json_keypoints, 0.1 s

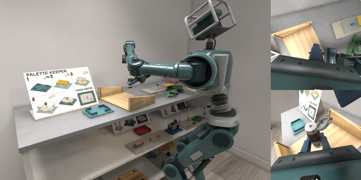R 564 21 142, 64 62 -46, 70 -71 2, 30. L 592 -24 245, 29 -41 -87, -81 -59 0, 0. Base. Camera -103 1093 447, 48 -83 -27, -87 -50 0
{"right": {"points": [486.7, -53.3, 197.1, 546.0, 38.5, 141.5, 581.1, 2.6, 142.4]}, "left": {"points": [557.1, 24.6, 348.5, 583.9, -29.9, 244.5, 600.1, -18.2, 244.5]}, "base": [0.0, 0.0, 0.000]}

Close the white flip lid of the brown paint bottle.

{"right": {"points": [486.6, -53.2, 197.3, 547.9, 36.6, 141.8, 579.0, 4.9, 142.6]}, "left": {"points": [556.1, 25.7, 333.2, 582.0, -30.0, 229.5, 601.0, -16.3, 229.5]}, "base": [-0.1, -0.2, 0.000]}
